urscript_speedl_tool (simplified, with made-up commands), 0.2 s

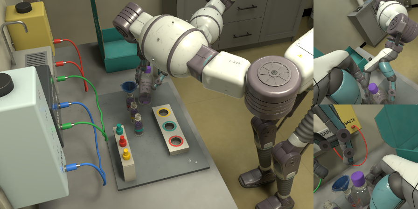R -53 800 1003, -44 55 -71, -86 -2 51, 46, tips 22 24 153, 30 90 155, 6 89 155. L -58 689 983, 0 100 -1, -4 -1 -100, 19, tips 22 -31 153, 22 -86 155, 9 -54 92. Base. Camera 901, -1 67 74, 100 2 0

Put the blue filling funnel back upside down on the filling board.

right: speedl(in_tool([0.000, 0.000, 0.000, 0.00, 0.00, 0.00]), a=5)
right: rq_move(190)
right: set_thumb([0.000, 0.000, 0.000])
right: set_index([-0.002, 0.005, 0.005])
right: set_middle([0.000, 0.000, 0.000])
left: speedl(in_tool([-0.003, 0.023, -0.007, -0.01, 0.02, -1.22]), a=5)
left: rq_move(214)
left: set_thumb([0.000, 0.000, 0.000])
left: set_index([0.000, 0.000, 0.000])
left: set_middle([0.000, 0.000, 0.000])
set_base([0.000, 0.000, 0.00])
